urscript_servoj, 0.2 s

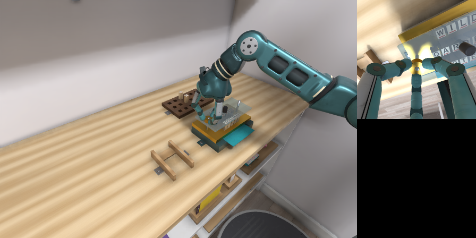R joints -17 -1 111 15 -72 158, 407 132 899, 0 0 -100, -77 -64 0, 20, tips 0 -18 152, 17 10 152, -15 9 151. Torso joints 783. Base. Camera 96 487 1261, 62 -47 -63, -58 -81 2
servoj([-0.3052, -0.0237, 1.9358, 0.2600, -1.2580, 2.7598])
rq_move(220)
set_thumb([0.000, -0.018, 0.152])
set_index([0.017, 0.010, 0.152])
set_middle([-0.015, 0.009, 0.151])
set_torso([0.783])
set_base([0.000, 0.000, 0.0000])

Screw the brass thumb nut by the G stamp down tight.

servoj([-0.3037, -0.0218, 1.9334, 0.2604, -1.2586, 2.7582])
rq_move(247)
set_thumb([0.000, 0.001, 0.142])
set_index([-0.008, -0.005, 0.137])
set_middle([0.007, -0.006, 0.137])
set_base([0.000, 0.000, -0.0007])
